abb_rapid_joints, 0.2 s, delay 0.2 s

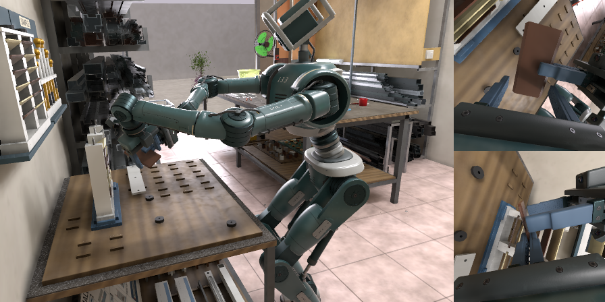R joints 90 11 -100 86 -144 38 -41, 599 124 218, 68 56 -48, 16 53 83, 4. L joints 80 25 -60 48 -81 100 158, 588 167 213, -16 -52 -84, -68 -56 48, 74. Torso joints 296. Base. Camera 461 1188 532, -11 -95 -30, -99 13 -3
T_ROB_R: MoveAbsJ [90.4,11.3,-100.2,85.8,-144.4,37.7,-40.5], vmax, fine, tool0;
T_ROB_R: g_MoveTo 4.0;
T_ROB_L: MoveAbsJ [79.9,25.5,-59.6,48.2,-81.0,100.1,158.5], vmax, fine, tool0;
T_ROB_L: g_MoveTo 73.5;
Set_torso [296.0];
Set_base [0.0,0.0,0.0];

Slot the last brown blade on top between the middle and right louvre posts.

T_ROB_R: MoveAbsJ [91.9,13.0,-98.3,84.2,-139.0,41.4,-38.8], vmax, fine, tool0;
T_ROB_R: g_MoveTo 0.0;
T_ROB_L: MoveAbsJ [83.6,25.1,-59.4,43.8,-80.6,103.5,156.6], vmax, fine, tool0;
